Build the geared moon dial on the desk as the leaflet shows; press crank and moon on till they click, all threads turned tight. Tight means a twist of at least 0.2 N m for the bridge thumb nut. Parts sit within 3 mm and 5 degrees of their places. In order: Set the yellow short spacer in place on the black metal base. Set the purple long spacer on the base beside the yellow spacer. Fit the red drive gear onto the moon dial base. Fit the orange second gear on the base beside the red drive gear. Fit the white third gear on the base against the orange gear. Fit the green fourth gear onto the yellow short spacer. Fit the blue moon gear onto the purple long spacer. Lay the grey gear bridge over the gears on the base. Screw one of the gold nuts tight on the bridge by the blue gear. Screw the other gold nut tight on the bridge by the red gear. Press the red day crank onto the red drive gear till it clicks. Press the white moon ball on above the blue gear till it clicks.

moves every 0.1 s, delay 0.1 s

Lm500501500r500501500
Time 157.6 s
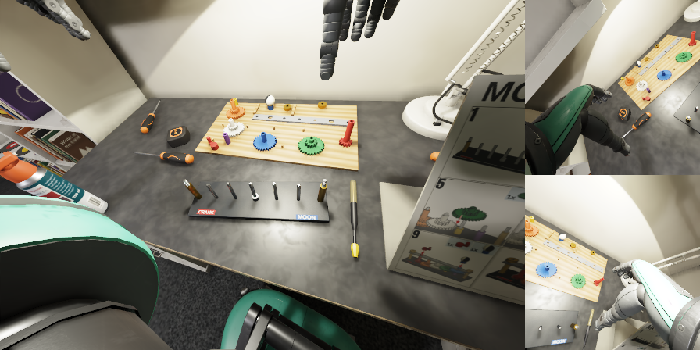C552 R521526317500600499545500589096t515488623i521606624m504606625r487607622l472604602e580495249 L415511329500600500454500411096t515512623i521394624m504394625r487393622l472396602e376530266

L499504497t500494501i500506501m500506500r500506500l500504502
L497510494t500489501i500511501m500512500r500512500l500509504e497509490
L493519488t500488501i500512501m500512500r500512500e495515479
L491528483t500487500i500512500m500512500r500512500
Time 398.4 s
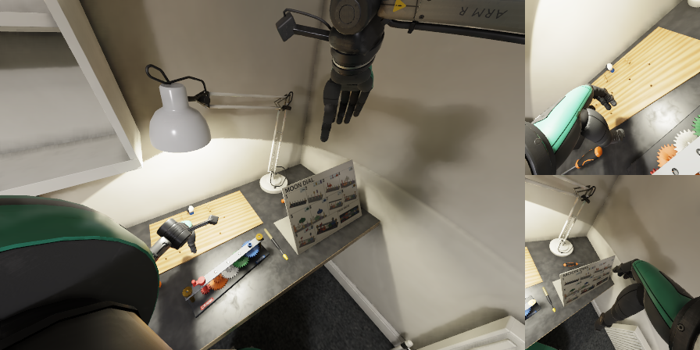C537 R538540345501600499547501588096t515488623i521606624m504606625r487607622l472604602e583506261 L434646344501600499547499412049t515485624i524422625m507422625r490460566l479460559e407595245

L478505549501503500500e495498539
L477505549501503500500
L477505548501504500500
L478505548501504500500
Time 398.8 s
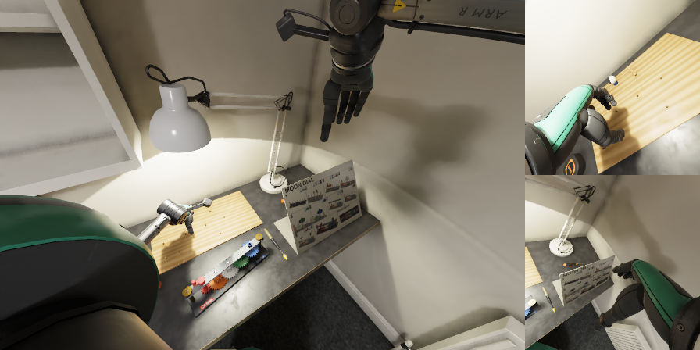C537 R538540345501600499547501588096t515488623i521606624m504606625r487607622l472604602e583506261 L424648365501600500543499410049t515485624i524422625m507422625r490460566l479460559e406595261

L478504548501503501500
L479504549501503501500
L479505548501503500500
L480509546501503500500l500501500
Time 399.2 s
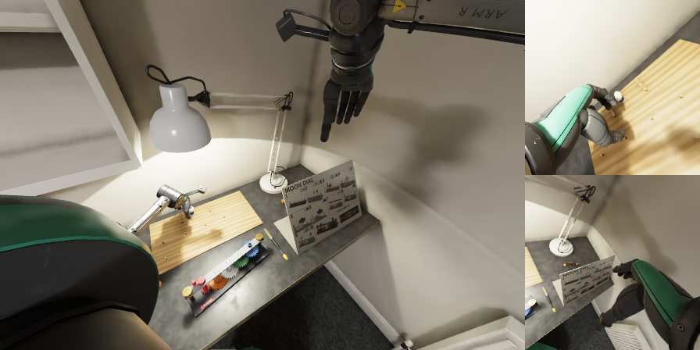C537 R538540345501600499547501588096t515488623i521606624m504606625r487607622l472604602e583506261 L415650385500600500539500408049t515485624i524421625m507422625r490460566l479460559e408592278

L482513542
L487517532501501501500
L492519520
L498516509500501501500
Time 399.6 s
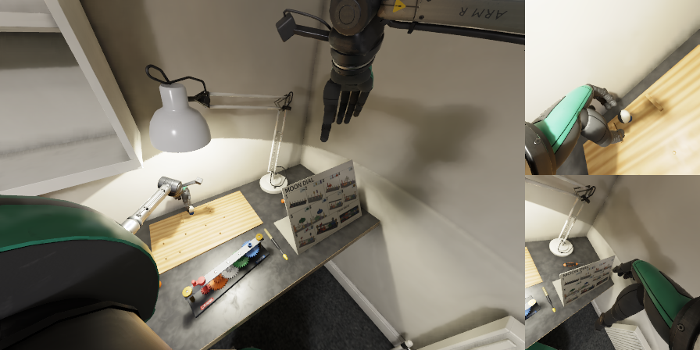C537 R538540345501600499547501588096t515488623i521606624m504606625r487607622l472604602e583506261 L407654402501600500537500407049t515485624i524421625m507422625r490460566l479461559e415588295

L500510503
hold
hold
hold
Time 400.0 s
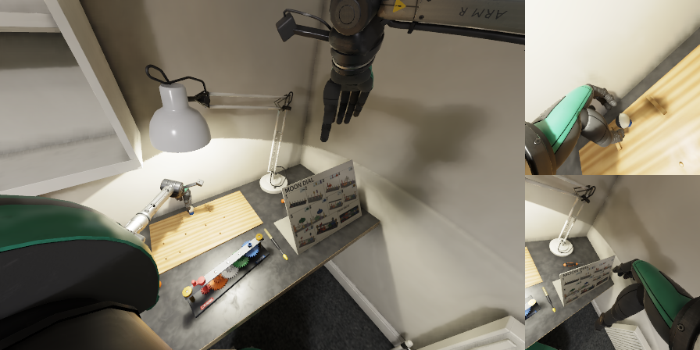C537 R538540345501600499547501588096t515488623i521606624m504606625r487607622l472604602e583506261 L406658405500600500536500407049t515485624i524421625m507422625r490460566l479461559e419587300

hold
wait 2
L498505500
L496511500
L497516500
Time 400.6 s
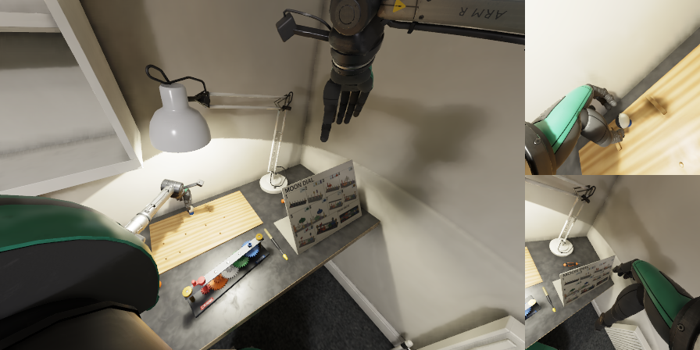C537 R538540345501600499547501588096t515488623i521606624m504606625r487607622l472604602e583506261 L405659405500600500536500407049t515485624i524421625m507422625r490460566l479461559e420587300

L499517500t500497500i500503500m500503500
L500515499t500495500i500505500m500505500
L500511500t500495500i500505500m500505500
L500506500t500496500i500505500m500505500
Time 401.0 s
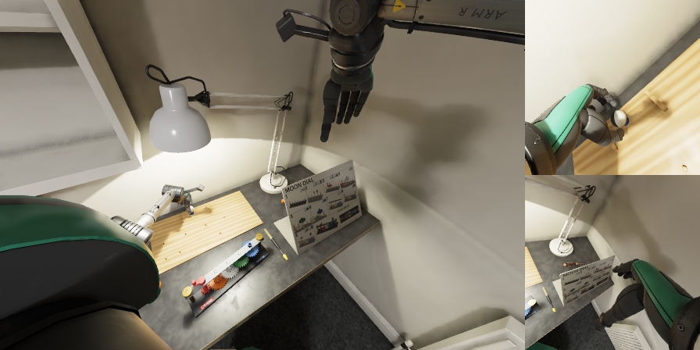C537 R538540345501600499547501588096t515488623i521606624m504606625r487607622l472604602e583506261 L404666405500600500536500407044t515483624i524424625m507424625r490460566l479461559e424587303

Lt500496500i500505500m500505500
Lt500496500i500505500m500505500
Lt500496500i500505500m500505500
Lt500499500i500505500m500505500
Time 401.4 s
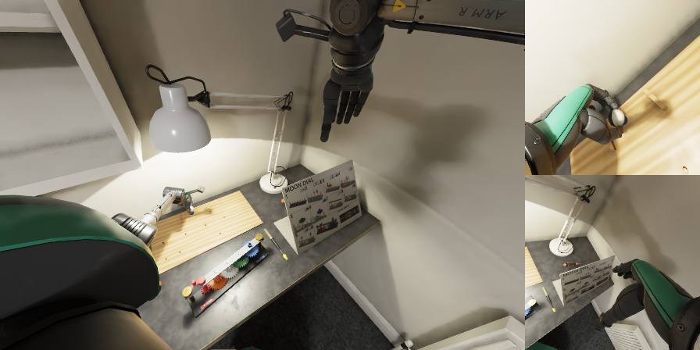C537 R538540345501600499547501588096t515488623i521606624m504606625r487607622l472604602e583506261 L404668405500600500536500407034t515479624i524430625m507430625r490460566l479461559e425586305

Lt500498500i500501500m500501500
Lt501492498i499502499m500502498r500500498l500499499
Lt501486497i499503499m500504498r500500497l501500497
Lt501486497i499505499m499506498r500500497l501499497
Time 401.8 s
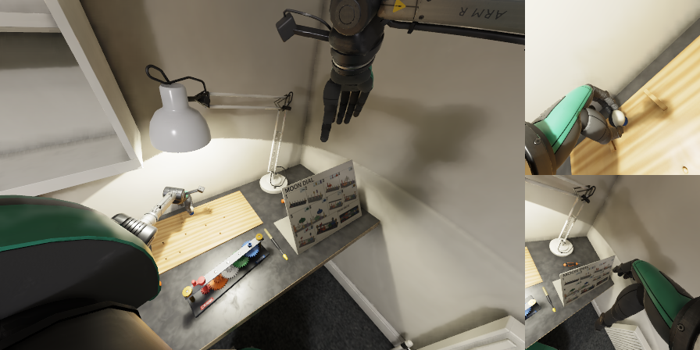C537 R538540345501600499547501588096t515488623i521606624m504606625r487607622l472604602e583506261 L404667405500600500536500407031t515478624i524432625m507432626r490460566l478461559e425586305

Li499507498m499507498r500500497
L500499500r500500497l501499498
L500493500m500507498r500500497l500500498
L500486500r500500497l500500498
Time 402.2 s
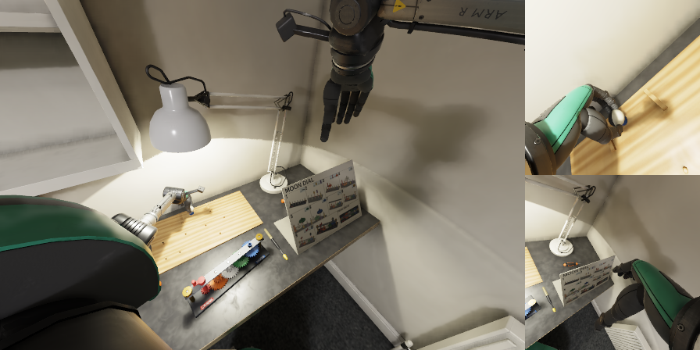C537 R538540345501600499547501588096t515488623i521606624m504606625r487607622l472604602e583506261 L404667405500600500536500407029t515476624i524432625m506433625r490460562l479460556e425586305

L500478499
L502473498r500499497l500499498
L508466494
L516462489500500499500
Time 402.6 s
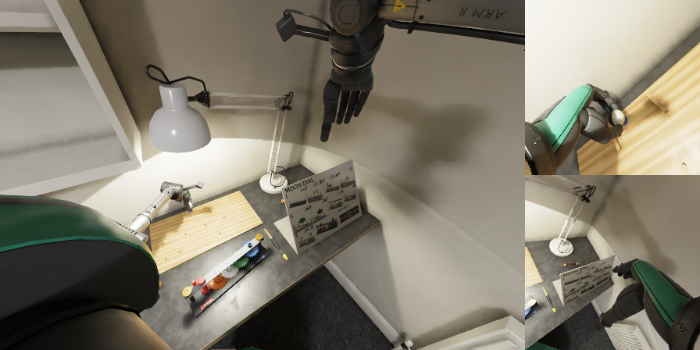C537 R538540345501600499547501588096t515488623i521606624m504606625r487607622l472604602e583506261 L405660404500600500536500407029t515477624i524432625m506433625r490460559l479460553e420587300

L527466483t500487497r500499498l500499498
L536473478
L543484473e492508477
L546491471r499498499e497509479
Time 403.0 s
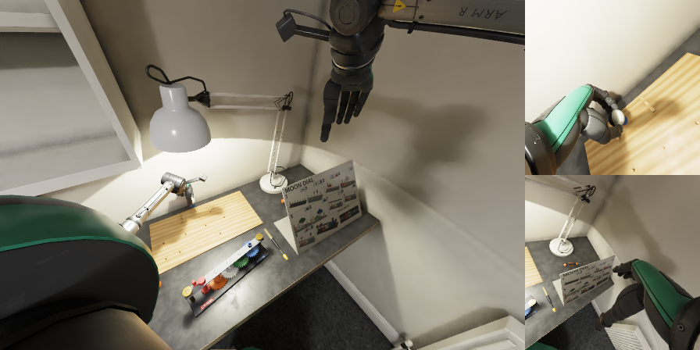C537 R538540345501600499547501588096t515488623i521606624m504606625r487607622l472604602e583506261 L415646398500600501536501407029t515476624i524432625m506433625r490458556l478458551e413590290

L548497471e502511482
L548499471
L548499470
L548497469
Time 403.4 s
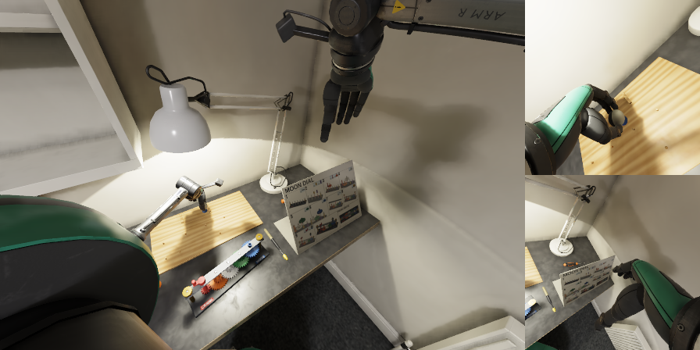C537 R538540345501600499547501588096t515488623i521606624m504606625r487607622l472604602e583506261 L434644386500600501536501407029t515476624i524432625m506433625r489457556l478458551e412594282

L547495468
L545493468
L544493467e509509490
L544494466
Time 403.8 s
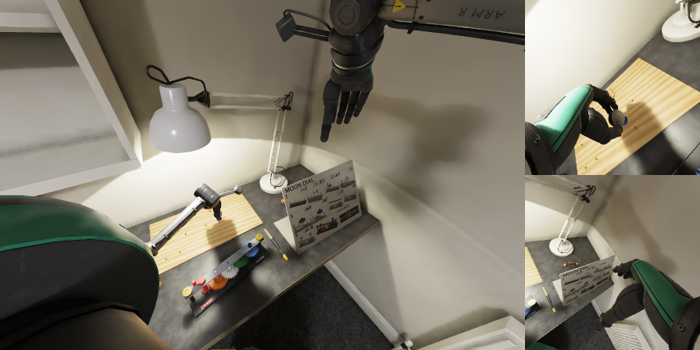C537 R538540345501600499547501588096t515488623i521606624m504606625r487607622l472604602e583506261 L453642373500600501536501407029t515476624i524432625m506433625r489457556l478458551e417599276

L544495466
L544496466
L543499467
L541502469
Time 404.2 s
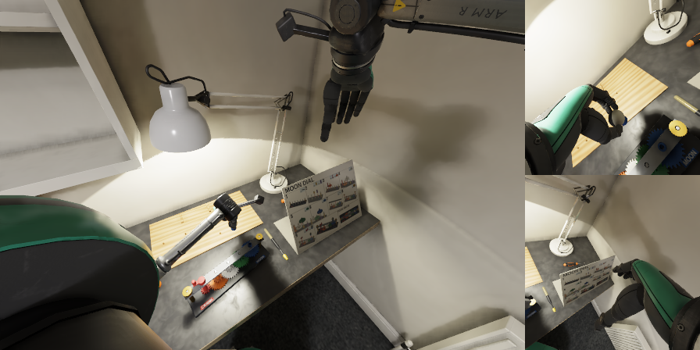C537 R538540345501600499547501588096t515488623i521606624m504606625r487607622l472604602e583506261 L471640359500600501536501407029t515476624i524432625m506433625r489457556l478458551e422603272

L533506475
L524510482e510504496
L513510490
L504507496
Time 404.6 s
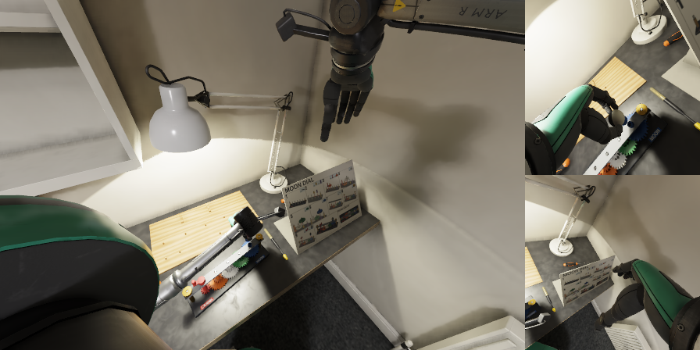C537 R538540345501600499547501588096t515488623i521606624m504606625r487607622l472604602e583506261 L484642349500600501536500407029t515476624i524433625m506433625r489457556l478458551e429606269

hold
hold
L500500500
L500500500500501500500
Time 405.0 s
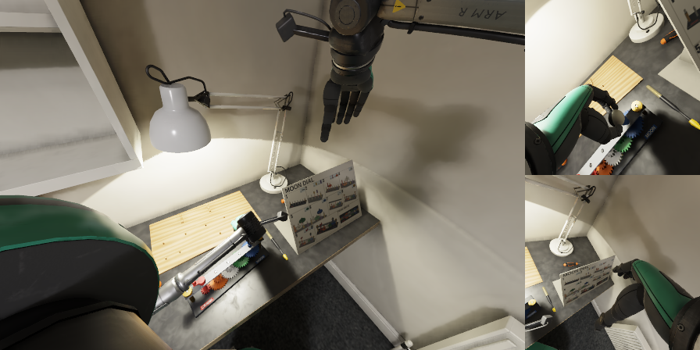C537 R538540345501600499547501588096t515488623i521606624m504606625r487607622l472604602e583506261 L486644347501600500536500407029t515476624i524432625m506433625r489457556l478458551e429607269

hold
hold
L500500500
L500502500
L500503500
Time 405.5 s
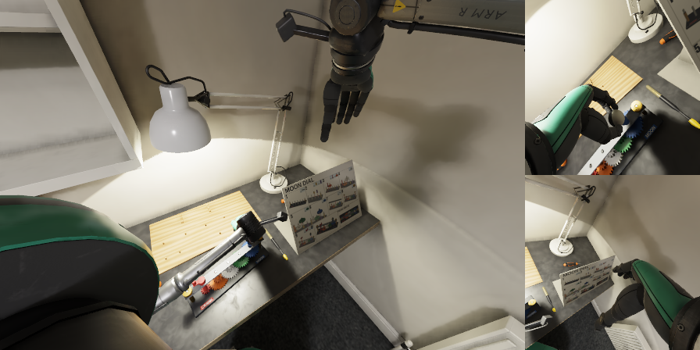C537 R538540345501600499547501588096t515488623i521606624m504606625r487607622l472604602e583506261 L486645347501600500535500406029t515476624i524433625m506433625r489457556l478458551e429606269

L499504500
L499504500500500501500
L499504501
L499504501
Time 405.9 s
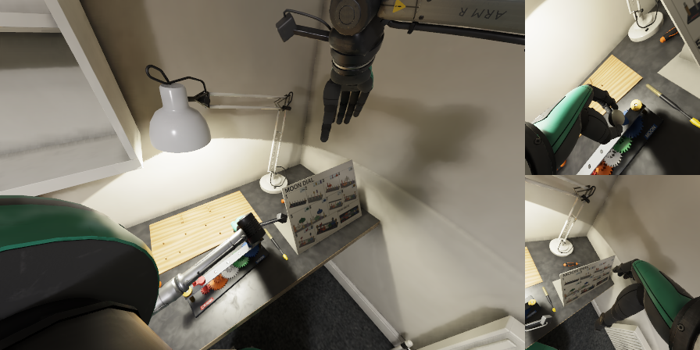C537 R538540345501600499547501588096t515488623i521606624m504606625r487607622l472604602e583506261 L486646348500600500535500406029t515476624i524433625m506433625r489457556l478458551e429607269

L499504500
L500504500
L500504500
L500504500
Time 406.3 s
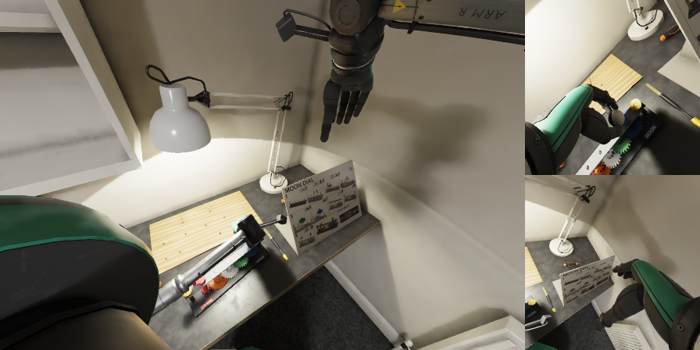C537 R538540345501600499547501588096t515488623i521606624m504606625r487607622l472604602e583506261 L486648348500600500535500406029t515476624i524433625m506433625r489457556l478458551e429607268

L500504500
L500504500
hold
L500501499499500500500
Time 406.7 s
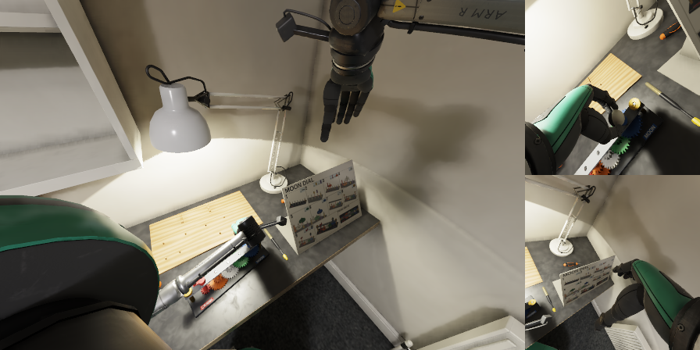C537 R538540345501600499547501588096t515488623i521606624m504606625r487607622l472604602e583506261 L486650348500600500535501406029t515476624i524433625m506433625r489457556l478458551e429607268

hold
hold
Lt500483496i499508498m500509497r500500501l500500501
Lt502471490i498514496m500515494r500501501
L500501500t504460484i498520494m499520491
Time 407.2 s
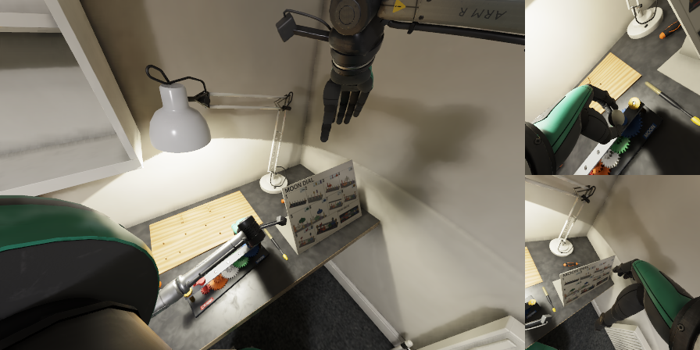C537 R538540345501600499547501588096t515488623i521606624m504606625r487607622l472604602e583506261 L486650348500600500535500406029t515476624i524433625m506433625r489457556l478458551e429607268

Lt505460483i498520493l501500500
L500503500t505460483i497520493m499521491r500499499
L500505500
L500507500
L500509500
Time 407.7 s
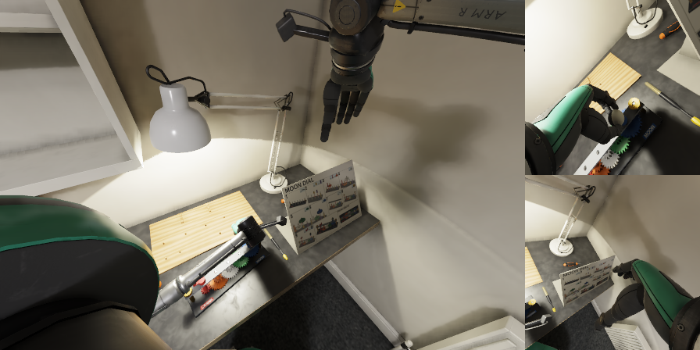C537 R538540345501600499547501588096t515488623i521606624m504606625r487607622l472604602e583506261 L486650348500600500535500406027t514475624i524433625m506433625r490457556l478458551e429607268

L499511499
L499512499
L499512499
L499513500
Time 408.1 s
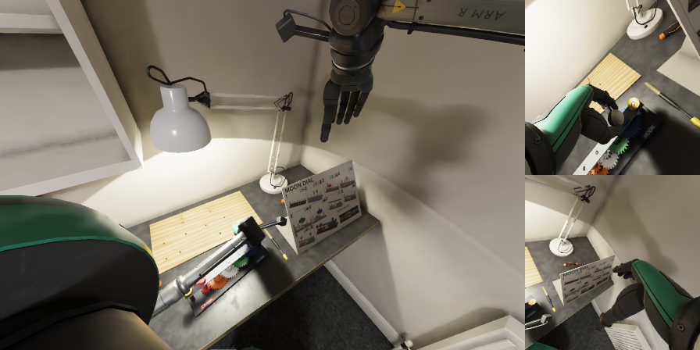C537 R538540345501600499547501588096t515488623i521606624m504606625r487607622l472604602e583506262 L486651349500600501535500406027t514475624i523433625m506433625r490457556l478458551e430607269

hold
L499513499
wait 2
L499506500500500500500t503478494i499510497m500510496
L500501500t501500500i500501500m500501500
L500500501t500501500i500499500m500499500
Lt500501500i500498500m500499500
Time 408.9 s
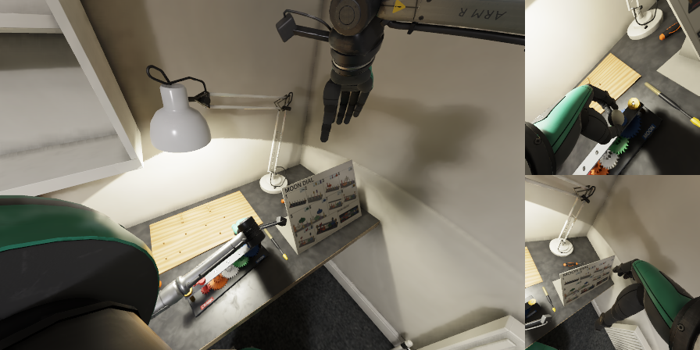C537 R538540345501600499547501588096t515488623i521606624m504606625r487607622l472604602e583506261 L486650348500600501535501406029t514477624i524433625m506433625r490457556l478458551e429607268

Lt500501500i500498500m500498500
L500500499t500501500i500497500m500497500
L500494500t501507500i500492500m500491500r500502503l500502502
L500487500t501508500i500491500m500490500r500501503l500501503
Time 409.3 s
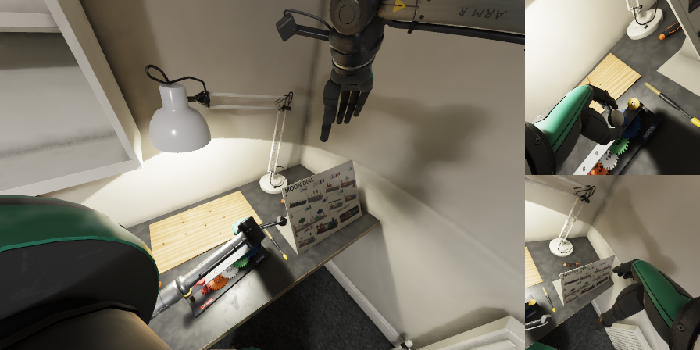C537 R538540345501600499547501588096t515488623i521606624m504606625r487607622l472604602e583506261 L486650348500600500535500406034t514479624i524430625m505430625r490457556l478458551e429607268

L498476501t501505500m501493500r500502507l501502506
L496469501
L487466503r500500504l500500503e490495507
L478466505r500500502l500500502
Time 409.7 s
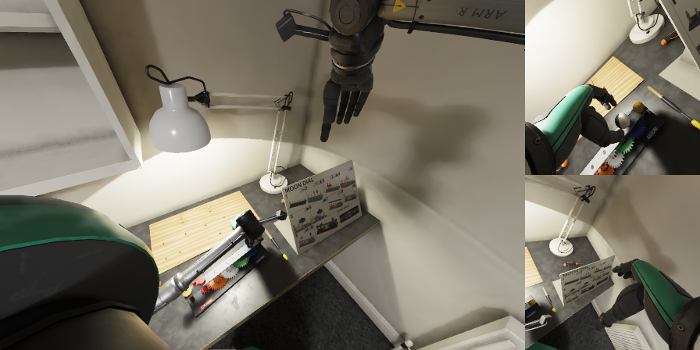C537 R538540345501600499547501588096t515488623i521606624m504606625r487607622l472604602e583506261 L485642348500600501535501406049t515486624i524422625m506421625r490459563l479461557e429607269

L469467506r500500502
L465467507
L465468507l501500501
L468470506r500501501
